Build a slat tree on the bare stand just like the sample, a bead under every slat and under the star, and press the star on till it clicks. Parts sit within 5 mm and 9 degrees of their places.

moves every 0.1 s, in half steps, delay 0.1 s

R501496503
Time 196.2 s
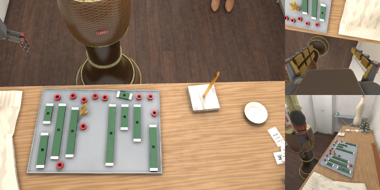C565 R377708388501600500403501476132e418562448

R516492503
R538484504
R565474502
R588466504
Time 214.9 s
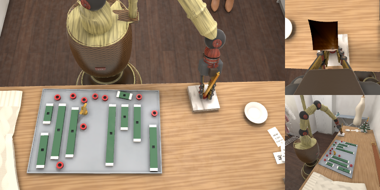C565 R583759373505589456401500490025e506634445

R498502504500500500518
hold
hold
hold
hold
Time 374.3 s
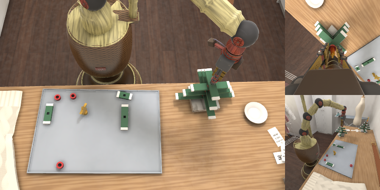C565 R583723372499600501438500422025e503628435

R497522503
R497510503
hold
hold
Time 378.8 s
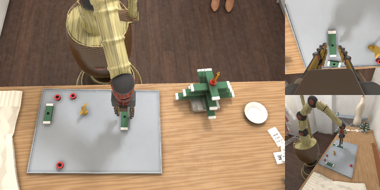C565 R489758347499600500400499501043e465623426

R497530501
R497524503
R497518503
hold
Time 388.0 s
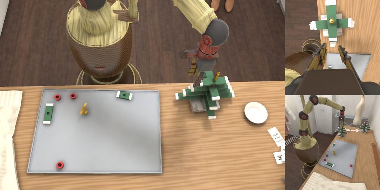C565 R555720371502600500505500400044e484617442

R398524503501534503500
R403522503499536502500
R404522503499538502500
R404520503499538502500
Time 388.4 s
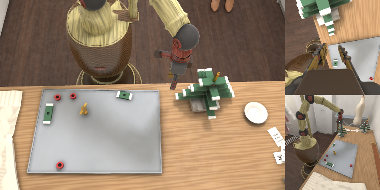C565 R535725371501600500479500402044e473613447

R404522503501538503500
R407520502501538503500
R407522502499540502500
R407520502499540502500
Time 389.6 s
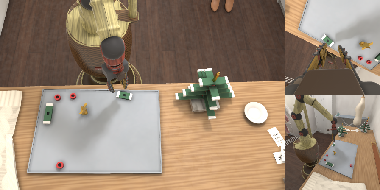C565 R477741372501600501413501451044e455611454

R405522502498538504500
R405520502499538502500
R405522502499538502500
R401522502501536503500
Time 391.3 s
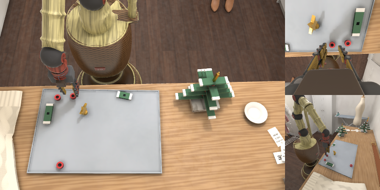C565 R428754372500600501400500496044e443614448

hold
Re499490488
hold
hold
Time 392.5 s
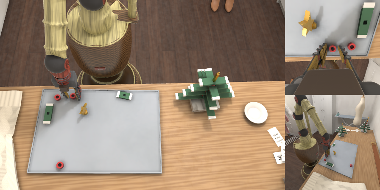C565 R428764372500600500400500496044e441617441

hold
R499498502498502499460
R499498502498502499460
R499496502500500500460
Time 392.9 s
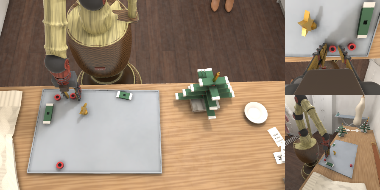C565 R428764372500600499400500497044e441617441

hold
R499498502500500500460
R501498503
hold
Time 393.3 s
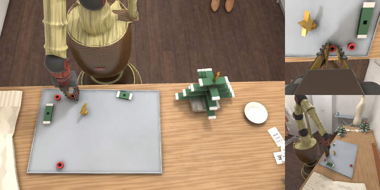C565 R428764372500600499400500497026e441616441

hold
hold
hold
hold
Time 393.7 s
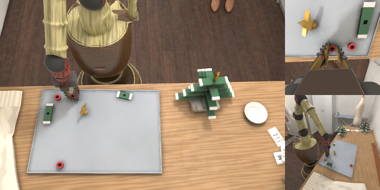C565 R428764372500600500400500497025e441616441

hold
R501476503
R508454501
R530436500
R557436504500498500500
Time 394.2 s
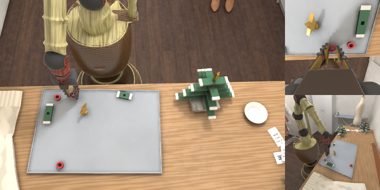C565 R431757372500600499400500497025e443614447

R582440502500494500500
R598446502501490498500
R605452501501486498500
R605454501501482498500
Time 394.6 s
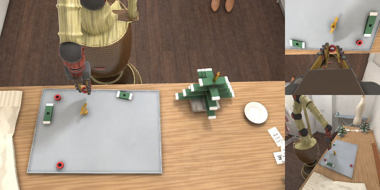C565 R450746372499600499400499491025e449610455

R605456501502480496500
R605456501502480496500
R605456501502478496500
R607456501501478498500
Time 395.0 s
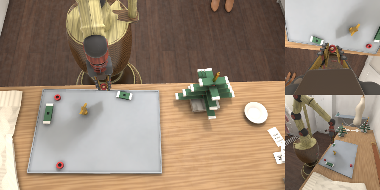C565 R472737372499600499403499476025e453609458

R607456501501478498500
R604456503502478496500
R604456503502478496500
R605456501499478497500
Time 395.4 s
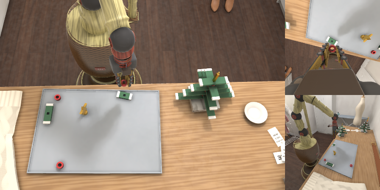C565 R494728372499600500408499461025e457609457

R605456501499478497500
R605456501501478498500
R605456501501478498500
R605458501501478498500
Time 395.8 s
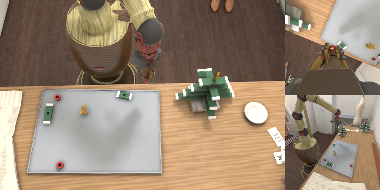C565 R516720372499600499415499447025e464609454

R605456501502478496500
R604456503501480498500
R604458503499480497500
R606460503499478497500
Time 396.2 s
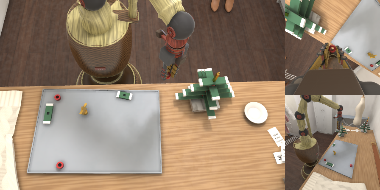C565 R538711372499600500424499435025e473611449

R607460501501478498500
R605460501501480498500
R605464501501484498500
R604468503499486497500
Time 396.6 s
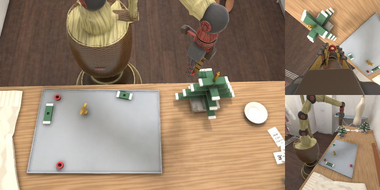C565 R561703372499600500434500425025e485616443

R600472503499490497500
R589478502
R570486500
R548492501
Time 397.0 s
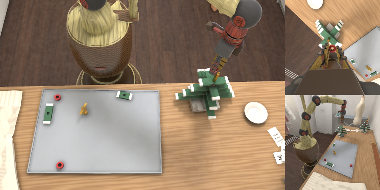C565 R580699372500600500437500422025e498622438

R522494501
hold
R497496503
hold
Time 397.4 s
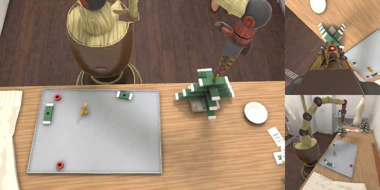C565 R583699372500600500437500422025e499624438

hold
hold
R499506502
R499512502
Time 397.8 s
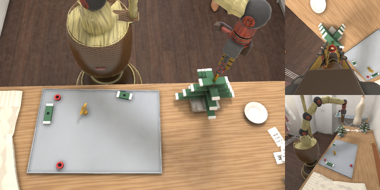C565 R583699372500600500437500422025e500624438

R499518502
R499516502
R497516503
R497516503
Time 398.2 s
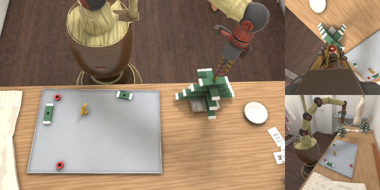C565 R584704372500600500437500422025e500624437

R497516503
R499514502
R499508502
hold
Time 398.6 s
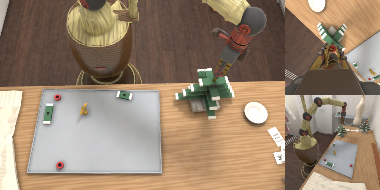C565 R583707372500600500437500422025e501625437

hold
hold
R499508502
R499522502
R499534502
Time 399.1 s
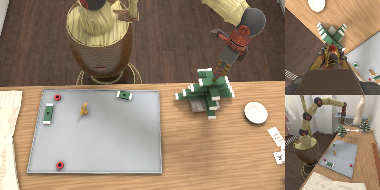C565 R583710372500600500437500422025e501625437

R499538502
R499536502
R499532502
R499524502
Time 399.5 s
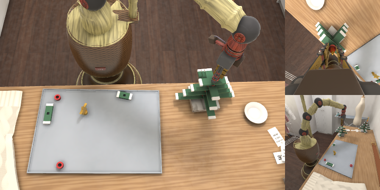C565 R583718372500600500437500422025e502627436

R499518502
R499508502
hold
hold
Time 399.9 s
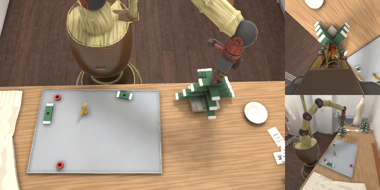C565 R583721372500600500437500422025e502627436

R499496502500500500518
hold
hold
hold
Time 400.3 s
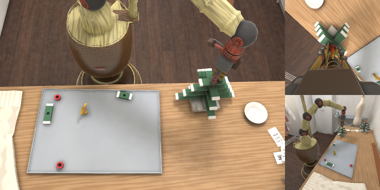C565 R584721372500600500437500422029e502627436

hold
hold
R495492502
R491480505
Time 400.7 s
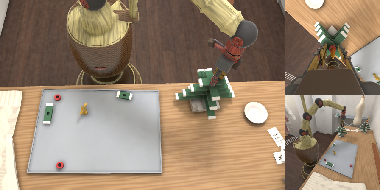C565 R583720372500600500437500422043e502627436

R484470511
R466468518
R445478521
R418490512
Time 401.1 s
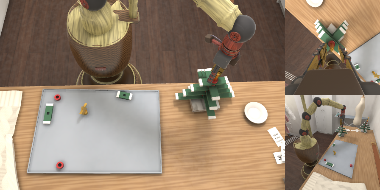C565 R577716375500600500437500422043e496622439

R399500501500502500500
R389510490500506500500
R386512484500510500500
R386514484501514503500
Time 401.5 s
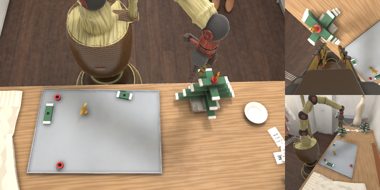C565 R555718373501600500434500425043e483616444

R386512484501518503500
R386514484499520502500
R385514484499520502500
R384514485499520502500
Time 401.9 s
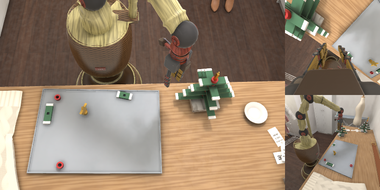C565 R532721370501600500425501434043e472612447

R386512484499520502500
R386512484501520503500
R386514484501520503500
R385514484499520502500
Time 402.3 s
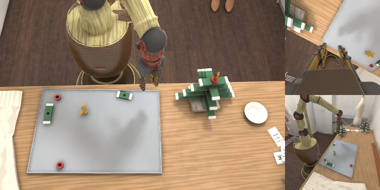C565 R508725366501600500416501446043e463611450

R385512484499520502500
R385514484499520502500
R386514484499520502500
R386514484499522502500
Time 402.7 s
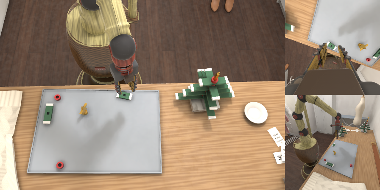C565 R485728362501600500409501458043e457610451

R385514484498522504500
R385514484500520504500
R385514484501520503500
R385514482499520502500
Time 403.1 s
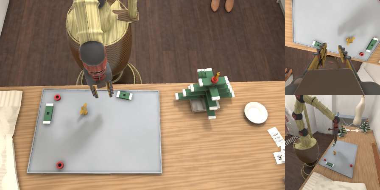C565 R461732359501600501404501473043e451611449

R385514482499520502500
R385514484498520504500
R385518484498520504500
R386520484499518502500
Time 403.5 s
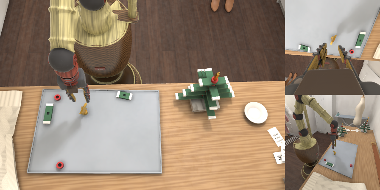C565 R438736355501600500401501487043e446612445

R386526484501518503500
R389534483501516503500
R395542484498512504500
R407548487498508504500
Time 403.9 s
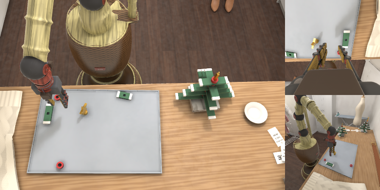C565 R415743352501600500400501498043e437616436

R423552492
R444548493
R465536495499500502500
R484516497
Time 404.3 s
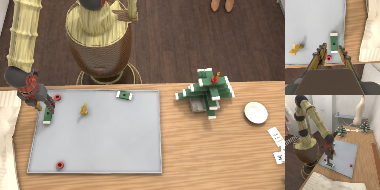C565 R403753350501600501400501500043e431621429

R496502500
hold
R502498501
hold
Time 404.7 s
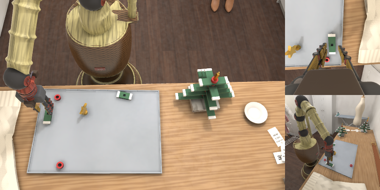C565 R402754350500600500400500500043e431621429

hold
hold
R504496502
hold
hold
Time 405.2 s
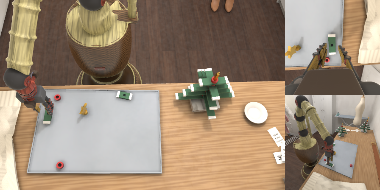C565 R402754350500600500400500500043e431621429

hold
R501516503
R501534503498502499500
R500540504
